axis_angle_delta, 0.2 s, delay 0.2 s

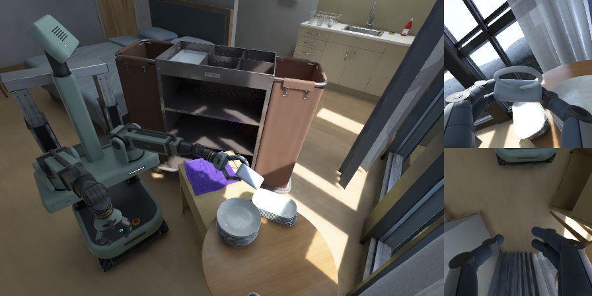R 561 -91 749, 10 1 -99, 0 100 1, 45, tips 0 -32 145, 12 30 147, -12 30 147. L 664 472 848, 94 33 -4, 26 -79 -55, 60, tips 0 39 145, 12 -38 147, -12 -37 146. Camera 1126 -104 1594, -56 52 -64, 65 76 6

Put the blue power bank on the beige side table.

right position: 0.0 0.0 0.0; rotation: 0.13 -0.99 -0.01 0.1; gripper: 4.4; thumb: 0.0 0.0 0.0; index: 0.0 0.0 0.0; middle: 0.0 0.0 0.0
left position: -1.5 -1.7 -2.4; rotation: 0.76 0.65 -0.11 40.6; gripper: 4.5; thumb: 0.0 -3.3 -1.0; index: 0.0 2.7 -0.6; middle: 0.0 2.7 -0.7
